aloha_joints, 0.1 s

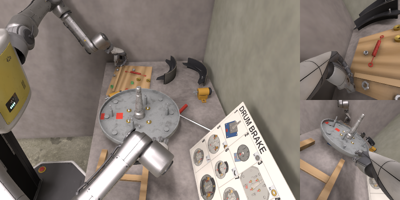R joints 41 45 -28 102 83 -80 -34, 633 -200 80, 0 1 -100, 18 98 1, 39, tips 31 105 101, 29 155 105, 5 166 110, -19 156 105. L joints 15 101 -63 115 18 -37 109, 466 606 10, 0 0 -100, -84 -54 0, 3, tips 17 -37 122, 18 -66 123, 7 -47 74, -11 -44 65. Torso joints 671. Base. Camera 588 -667 804, 4 76 -65, 100 -5 0
[0.259, 1.764, -1.107, 2.005, 0.307, -0.640, 1.895, 0.03, 0.017, -0.037, 0.122, 0.018, -0.066, 0.123, 0.007, -0.047, 0.074, -0.011, -0.044, 0.065, 0.710, 0.787, -0.491, 1.775, 1.456, -1.398, -0.599, 0.38, 0.031, 0.105, 0.101, 0.029, 0.155, 0.105, 0.005, 0.166, 0.110, -0.019, 0.156, 0.105, 0.671, 0.000, 0.000, 0.000]

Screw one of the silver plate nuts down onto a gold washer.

[0.268, 1.780, -1.104, 2.024, 0.332, -0.647, 1.881, 0.00, 0.017, -0.043, 0.120, 0.019, -0.060, 0.121, 0.007, -0.047, 0.071, -0.011, -0.045, 0.062, 0.711, 0.787, -0.492, 1.775, 1.455, -1.400, -0.599, 0.37, 0.031, 0.105, 0.101, 0.029, 0.155, 0.105, 0.004, 0.164, 0.111, -0.019, 0.156, 0.106, 0.671, 0.000, 0.000, 0.000]
